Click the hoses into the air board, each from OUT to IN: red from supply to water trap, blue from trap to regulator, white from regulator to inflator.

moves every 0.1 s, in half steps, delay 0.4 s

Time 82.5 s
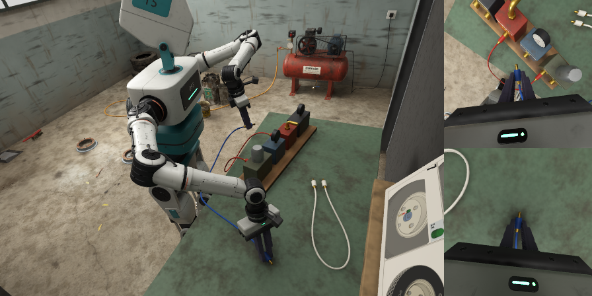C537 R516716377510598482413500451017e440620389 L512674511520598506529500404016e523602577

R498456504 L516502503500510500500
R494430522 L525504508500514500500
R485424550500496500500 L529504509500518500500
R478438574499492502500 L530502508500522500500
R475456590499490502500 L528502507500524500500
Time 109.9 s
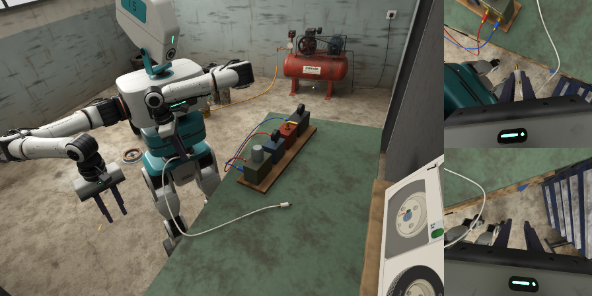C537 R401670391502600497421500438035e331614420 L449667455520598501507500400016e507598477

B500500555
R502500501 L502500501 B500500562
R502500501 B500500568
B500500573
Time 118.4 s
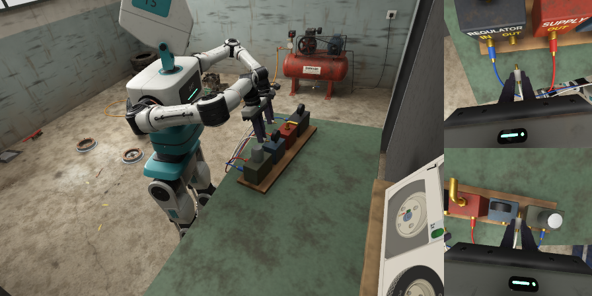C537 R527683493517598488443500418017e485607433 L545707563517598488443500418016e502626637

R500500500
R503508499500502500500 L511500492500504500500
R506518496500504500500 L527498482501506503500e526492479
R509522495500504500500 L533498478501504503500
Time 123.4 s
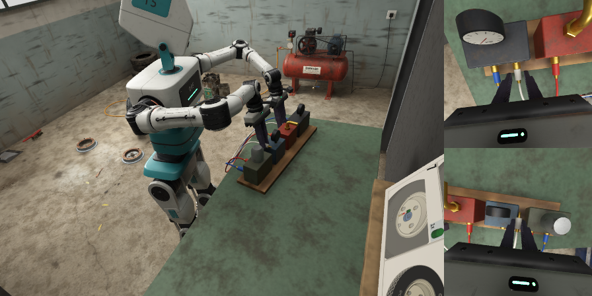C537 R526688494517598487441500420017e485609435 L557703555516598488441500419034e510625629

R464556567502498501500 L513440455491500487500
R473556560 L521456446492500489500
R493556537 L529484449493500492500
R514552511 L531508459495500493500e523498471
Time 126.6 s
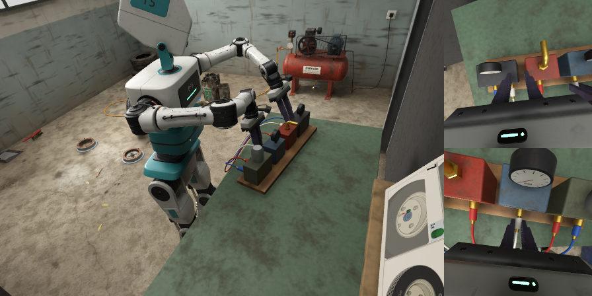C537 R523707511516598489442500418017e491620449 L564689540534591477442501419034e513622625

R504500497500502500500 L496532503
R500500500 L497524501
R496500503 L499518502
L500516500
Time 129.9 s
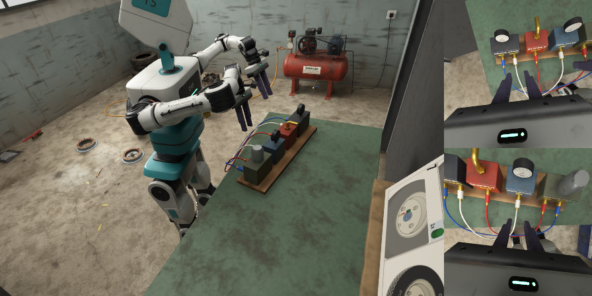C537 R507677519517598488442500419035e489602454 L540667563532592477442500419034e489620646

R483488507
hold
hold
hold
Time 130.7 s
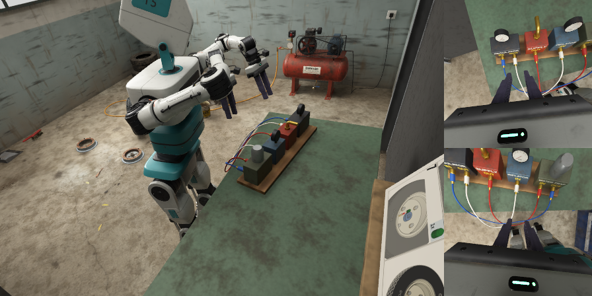C537 R495667525517598488441500419035e487597458 L540667563532592477442500419034e489620646

hold
hold
hold
hold
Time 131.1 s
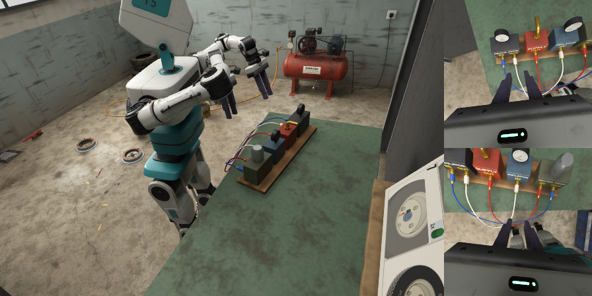C537 R495667525517598488441500419035e487597458 L540667563532592477442500419034e489620646

hold
hold
hold
hold
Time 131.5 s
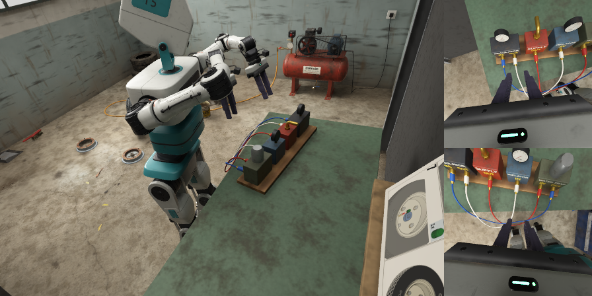C537 R495667525517598488441500419035e487597458 L540667563532592477442500419034e489620646

done
